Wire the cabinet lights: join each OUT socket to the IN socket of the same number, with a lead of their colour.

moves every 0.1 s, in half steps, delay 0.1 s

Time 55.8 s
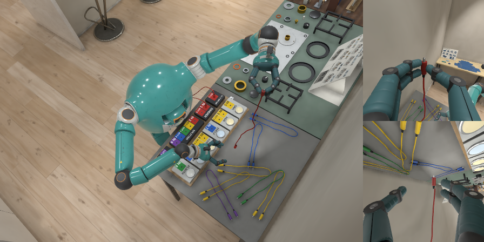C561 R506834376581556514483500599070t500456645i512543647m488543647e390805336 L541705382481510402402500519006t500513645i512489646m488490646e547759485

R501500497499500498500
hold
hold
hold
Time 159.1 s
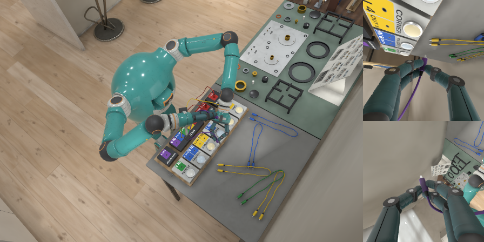C561 R493745381589530533457576548000t500491645i512512648m488504645e380772357 L497838399473562426595504468003t500510644i512492646m488489646e522778513

R419588488522482529500 L447492511506520500500
R417592491520482531500 L443494512505522503500
R418596494520482531500e450548489 L440494511505524503500e503510495
R422596498520484531500e463562489 L442492510505522503500e500508485
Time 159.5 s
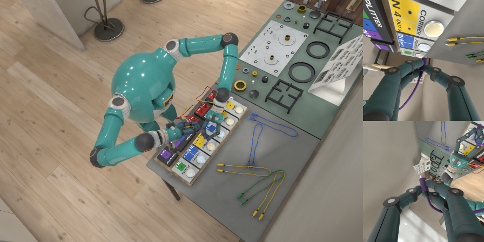C561 R477763379578540548438559551000t500491645i512512648m488504645e369778354 L486837402462564433589506455003t500510644i512492646m488489646e523779512

R424596499519486534500e472566490 L446492509505520503500e499508484
R427596502517486534500e479566492 L446494509504520501500
R431596507515486533500e481574493 L446494509503522501500
R432596511513486534500e486576496 L448492508503522503500
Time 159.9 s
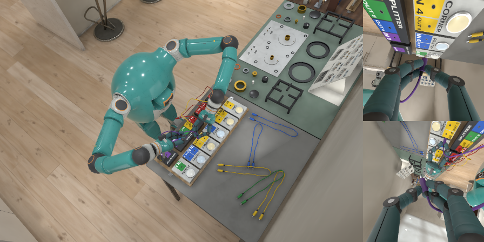C561 R458786379560550562420532550000t500491645i512512648m488504645e360796352 L472835404451566443580509440003t500510644i512492646m488489646e522781508

R432600511513486536500e489580499 L447494511506520505500
R433596513513488536500e478560505 L446490509503520503500
R435600514512488536500e465536509 L444496509503522503500
R434602517510488537500e461520510 L444498509503524503500
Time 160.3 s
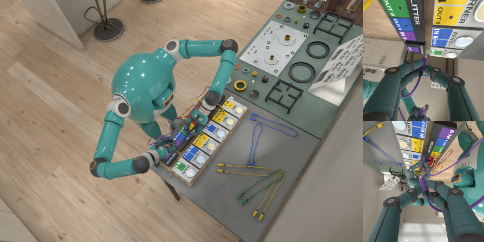C561 R445805382542556571411509546000t500491645i512512648m488504645e357808352 L461834406442566453571512430003t500510644i512492646m488489646e522782504

R435604519510488537500e461518510 L448504508504524505500
R447600517507488536500e477520507 L456512506502522506500
R460590513505490530500e491520505 L463518503501518504500
R474576510504494518500 L467528502501512502500
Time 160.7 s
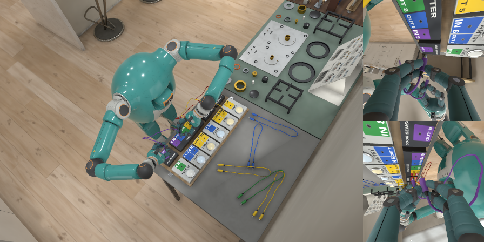C561 R430830386518560578409480537000t500491645i512512648m488504645e348813355 L449836408432565466556516419003t500510644i512492646m488489646e520787496

R484568509501498508500 L471544501501504502500
R494560508 L479546498
R500558506 L487550498
R502556506e495522506 L492550496
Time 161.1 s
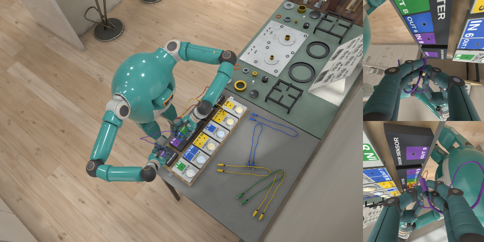C561 R428844388515560578410477536000t500491645i512512648m488504645e346819356 L444846408431565467554516418003t500510644i512492646m488489646e519793492

R504550505e497518505 L496544495
R503530503 L499526498
R500510500
hold
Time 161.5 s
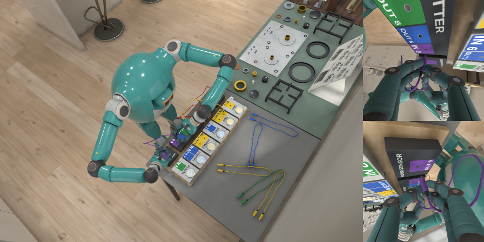C561 R429851389515560578410477536000t500491645i512512648m488504645e346822357 L444852407431564467554516418003t500510644i512492646m488489646e519796491

L500500500
hold
hold
hold
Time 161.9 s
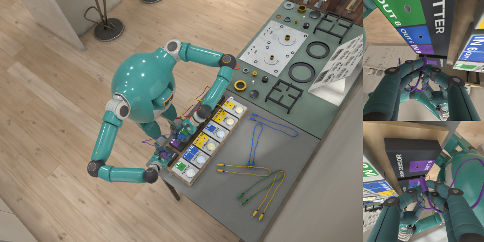C561 R429851388516561578410477536000t500491645i512512648m488504645e346822357 L444852407431565467554516418003t500510644i512492646m488489646e519796491

R503512495488500508500 L499510498504504501500
R505524490478500517500 L499520496508506499500
R505520494485500513500 L497518497506504500500
R503512501495500504500 L495512497
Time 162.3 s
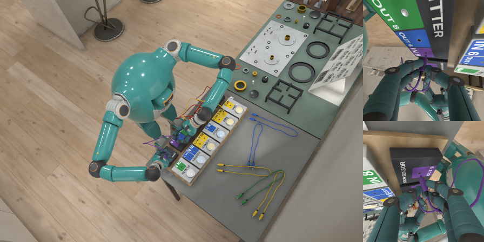C561 R429854387510569572411474538000t500491645i512512648m488504645e348821356 L443855407430566472552519417003t500510644i512492646m488489646e518798489

R501510504 L496510499
R501508502 L498508501
R500508500 L500508500
R500508500 L500510500
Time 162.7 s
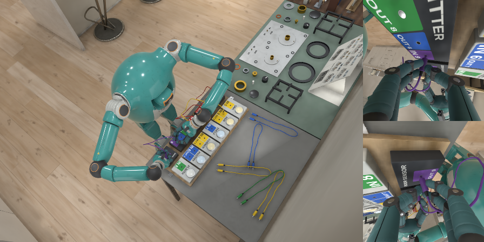C561 R429856388510569571411473538000t500491645i512512648m488504645e349822356 L443856407430566472552519417003t500510644i512492646m488489646e518799488

R500508500
L500508500
hold
hold
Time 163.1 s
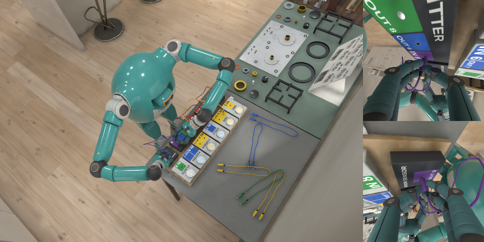C561 R429857388510569571411474538000t500491645i512512648m488504645e349822356 L443857407430565472552519417002t500509644i512492646m488488646e518800488

hold
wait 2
R500510500 L499512498
R500516500 L499518498
R500520500 L499522498
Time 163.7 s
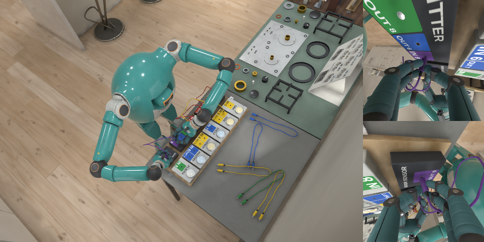C561 R429857388510569571411474538000t500491644i512512648m488504645e349822356 L443857407430565472552520417002t500509644i512491646m488488646e518800488

R501524502 L499526498
hold
L499518498
R498514501
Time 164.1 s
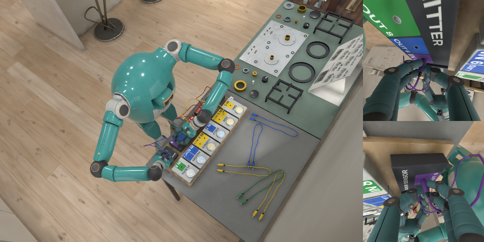C561 R430859388510569571411474538000t500492644i512513647m488504645e349823356 L443859406430565472552520417002t500508643i512491646m488487647e517801487

hold
hold
hold
hold
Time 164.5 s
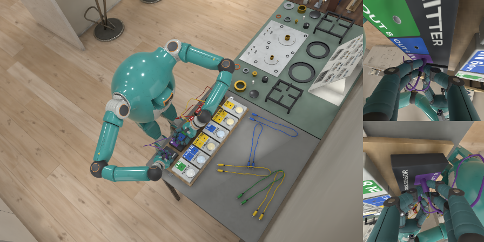C561 R430859388510569571411474538000t500492644i512513647m488504645e349823356 L443859406430565471552520417002t500508643i512491646m488487647e517802487

R498512501 L500514500
R497504499 L502506499
R497498499 L503496501
R499496498 L502494499
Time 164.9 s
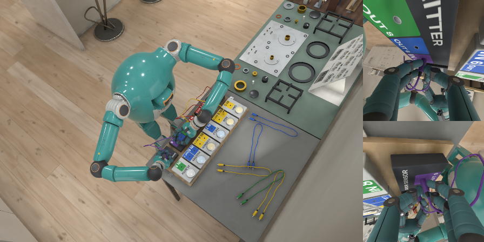C561 R430859388510569571412473538000t500492644i512513647m488504645e349823356 L443859407430565472552520417002t500508643i512491646m488487647e518801487

hold
hold
hold
hold
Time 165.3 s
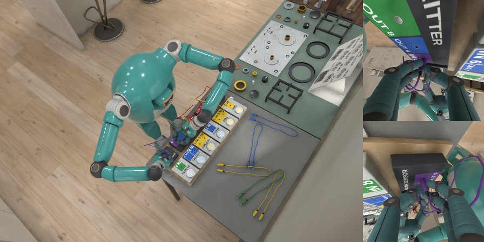C561 R429858388510569571412473538000t500492644i512513648m488504645e349823356 L443858407430566472552520417002t500509644i512491646m488488646e518801487

hold
hold
hold
Rt500512494i500485494m500494497 L500498500t500489495i500511495m500512495
